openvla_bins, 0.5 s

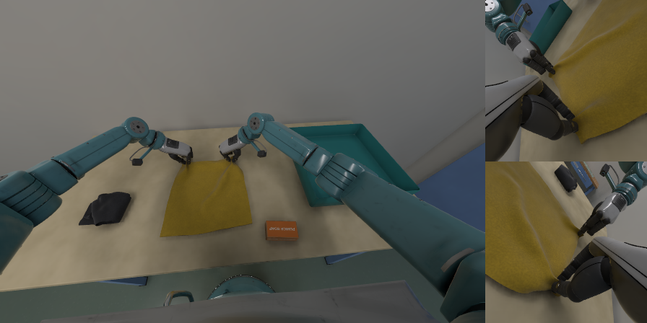R -51 -9 674, -3 49 87, -100 3 -6, 0, tips 18 35 125, 17 51 125, 6 45 63. L -228 2 664, 1 49 87, -99 11 -5, 0, tips 14 -36 125, 17 -51 126, 6 -45 63. Base. Head -5 51. Camera 1346, 0 -63 -77

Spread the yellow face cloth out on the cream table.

132 125 141 132 128 128 53 126 94 137 123 169 139 128 127 137 123 125 140 131 128 129 49 125 163 138 122 88 140 128 130 135 128 128 128 128 128
